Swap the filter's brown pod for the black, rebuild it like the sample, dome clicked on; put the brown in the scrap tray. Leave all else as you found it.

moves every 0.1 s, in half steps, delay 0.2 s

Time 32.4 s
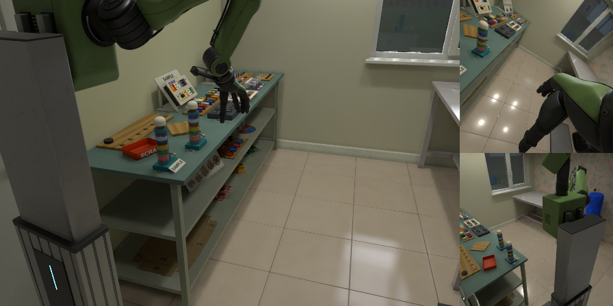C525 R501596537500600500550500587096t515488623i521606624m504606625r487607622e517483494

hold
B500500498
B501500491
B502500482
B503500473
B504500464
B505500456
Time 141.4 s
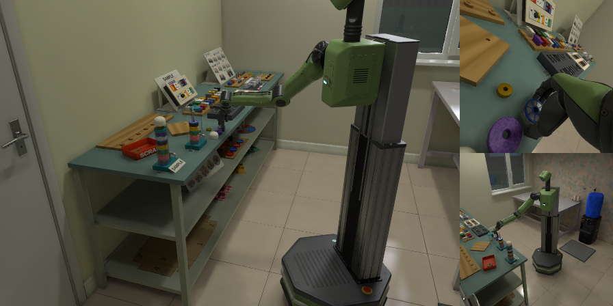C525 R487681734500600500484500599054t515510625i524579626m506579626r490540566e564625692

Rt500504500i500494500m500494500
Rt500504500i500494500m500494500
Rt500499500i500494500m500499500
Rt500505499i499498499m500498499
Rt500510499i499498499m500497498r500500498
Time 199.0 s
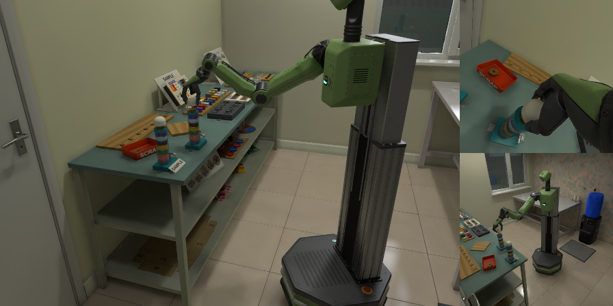C525 R453625675500600500413500549042t515517624i525574625m506574625r490542556e538615667

R501508502
R501514502
R500518500
R500520500
R500520500
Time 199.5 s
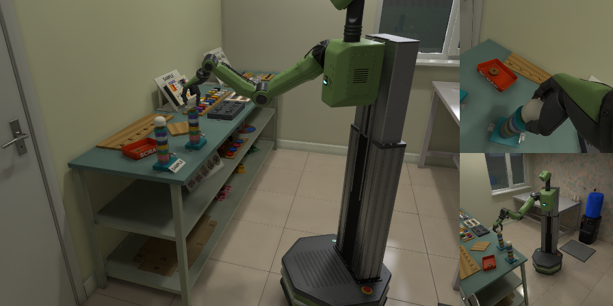C525 R453626675500600500413500549042t515517624i525574625m506574625r490542556e538616667

R500518500
R500526500
R498532501
R498536501
R499538503
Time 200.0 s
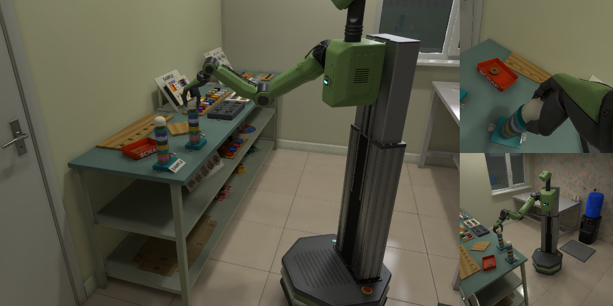C525 R453629675499600500413499549042t515517624i525574625m506574625r490542556e539617667

R499540503
hold
hold
R499526503
R499514503
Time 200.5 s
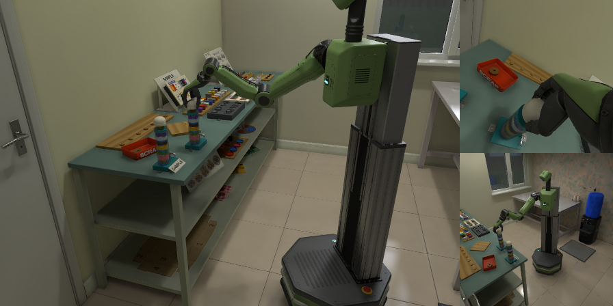C525 R453629675498600500413498549041t515518624i525573625m506574625r490542556e540618667

R499504503
R501494502
R501492502
hold
R500494500
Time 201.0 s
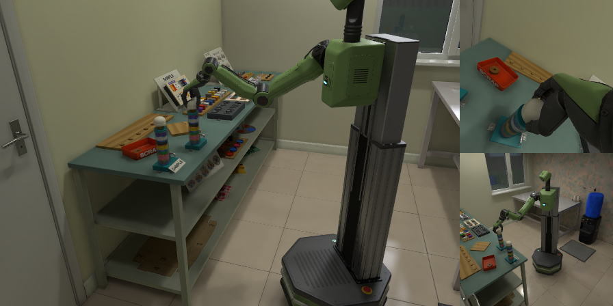C525 R453629675500600500413500549042t515517624i525573625m506574625r490542556e539617667

hold
R502498499500500500500
hold
hold
hold
R502498499500500500500
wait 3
Rt506549480i496476493m499477491r500501500
Rt502525495i498488498m500488497
Rt500499500i501500500m501500500r500499500
Rt500498500i500501500m500501500r500499500
Rt500498500i500503500m500503500
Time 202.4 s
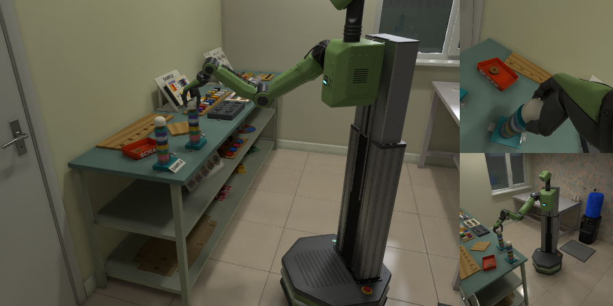C525 R453629675499600501413499548042t515517624i525574625m506574625r490543556e539617667

R502500499t500497500i499503500m500503500
Rt500492499i499508500m500508500r500499503
Rt500487499i499516500m500516500r500499505
Ri499514500r500500507
Rt500494500i499508500m500508500r500499506
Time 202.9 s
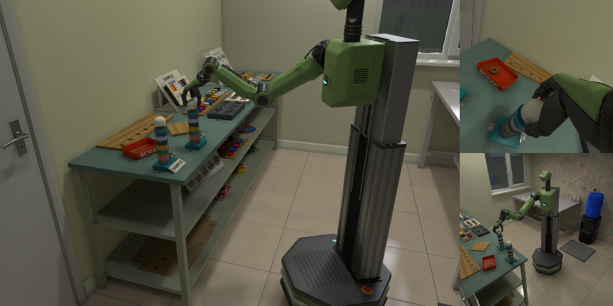C525 R454629675500600501413499549053t515512624i525579626m506579625r490542556e539617667

Ri499501500r500499505
R500490500
R498474501
R499450503500502500500
R501430506
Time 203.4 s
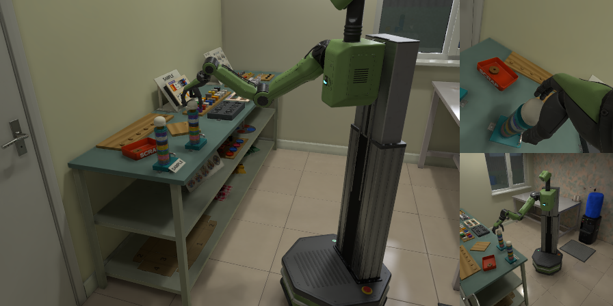C525 R454628675500600501413500549076t515501624i524592626m506592625r490540565e539617667

R509432523500508500500
R519450547500518500500
R528472570499526498500
R534486584499532498500
R535494586500534500500
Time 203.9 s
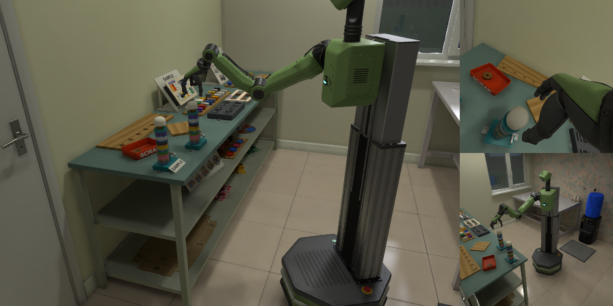C525 R455614680500600500416499554076t515501624i524592626m506592625r490540566e535610670

R535496582500534500500
R527496565500528500500
R520498544500518500500
R512500523502510499500
R506500510
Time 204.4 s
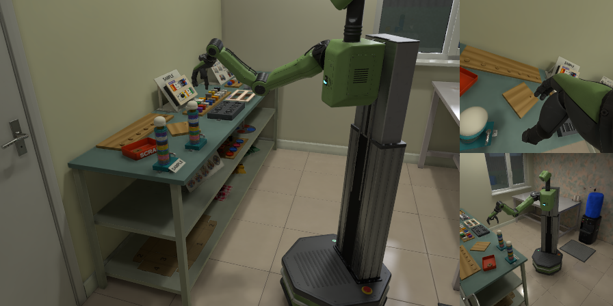C525 R464611702500600500436500577076t515501624i524592626m506592625r490540566e540607683

hold
hold
hold
hold
hold
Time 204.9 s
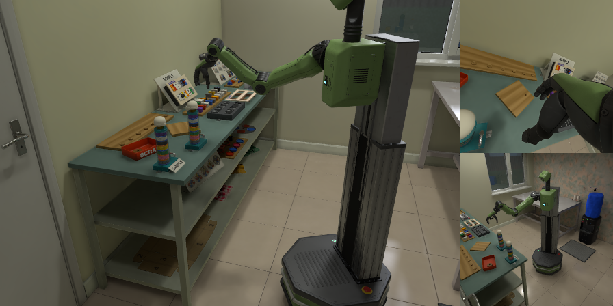C525 R465611704500600500439500579076t515501624i524592626m506592625r490540566e540606684

hold
hold
hold
hold
hold
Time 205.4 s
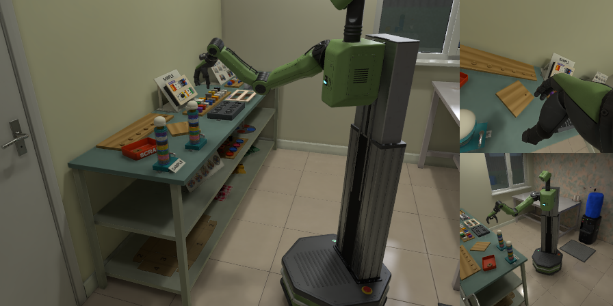C525 R465611704500600500439500579076t515501624i524592626m506592625r490540566e540606684

done
